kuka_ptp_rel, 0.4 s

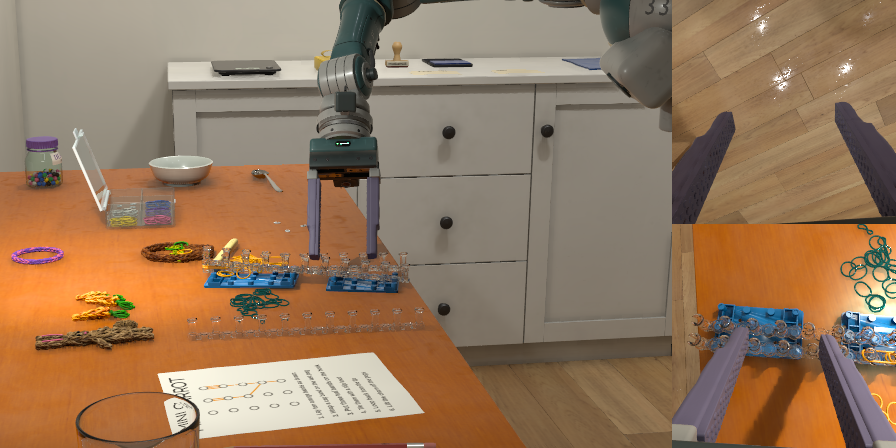R joints 87 67 -117 91 -75 23 -20, 434 -271 39, 51 36 -78, 53 -85 -5, 56. L joints 53 49 -51 80 67 -92 134, 392 299 40, 4 -4 -100, -92 -38 -2, 80. Torso joints 478. Camera 1454 477 396, -78 -58 -25, -60 80 0

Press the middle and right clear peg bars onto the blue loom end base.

R: PTP_REL {A1 0.24, A2 0.03, A3 -0.47, A4 0.64, A5 -1.03, A6 -0.38, A7 1.20}
R: GRIP(46.0)
